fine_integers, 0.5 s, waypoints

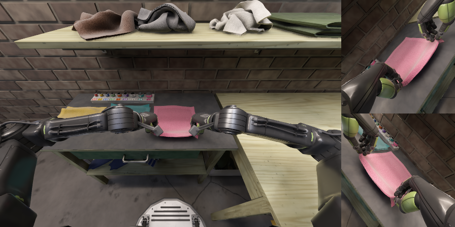R 409 -116 851, 3 2 -100, 94 33 3, 1, tips 16 44 121, 21 59 125, 5 61 125, -13 55 122, -27 58 109. L 413 84 852, 4 -1 -100, -93 36 -4, 0, tips 16 -46 121, 21 -59 126, 4 -57 125, -13 -52 122, -28 -54 109. Base. Head 0 45. Camera 103 0 1279, 71 0 -71, 0 -100 0
40864,-11562,85101,18145,25498,511,113,1569,4390,12138,2058,5931,12495,461,6075,12452,-1299,5505,12197,-2715,5756,10917,41285,8351,85235,-17646,25616,-435,0,1643,-4595,12140,2141,-5926,12574,425,-5695,12471,-1264,-5184,12169,-2764,-5400,10933,0,0,0,-10,7863

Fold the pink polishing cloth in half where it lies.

41593,-11532,85981,18188,25554,277,0,1820,6308,11187,2057,4462,11957,396,5478,12229,-1300,5541,12197,-2703,5754,10918,42011,8220,86133,-17660,25641,-374,0,1837,-6586,11134,1997,-4155,11868,449,-4946,12163,-1265,-5177,12170,-2755,-5396,10934,5,15,-2,-28,7855
